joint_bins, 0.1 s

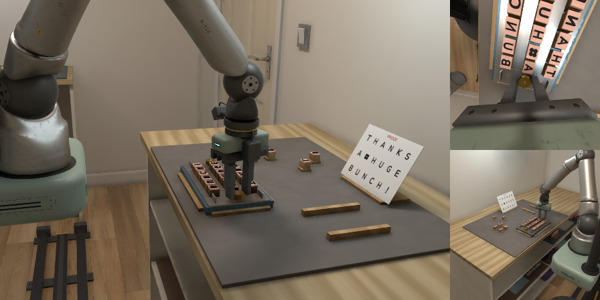R joints 53 32 34 120 -29 37 -107, 435 -180 48, 0 0 -100, 95 32 0, 31. Torso joints 521. Base. Camera 137 -979 411, 30 90 -31, 95 -31 3

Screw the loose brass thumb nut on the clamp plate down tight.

133 130 134 128 122 130 106 61 128 128 128 128
